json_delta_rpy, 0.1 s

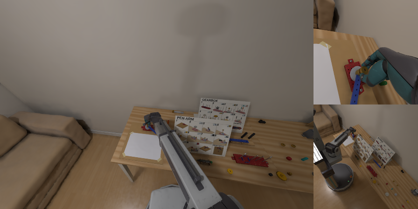R 605 361 75, -1 0 -100, 77 64 -1, 18, tips 14 31 122, 23 63 123, 7 64 124, -8 28 64, -17 31 56. Base. Camera 35 185 872, 72 11 -68, 16 -99 0

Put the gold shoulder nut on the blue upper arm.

{"arm": {"rotation": {"roll": 0.1, "pitch": 0.3, "yaw": -10.5}, "grip": 0.03}}
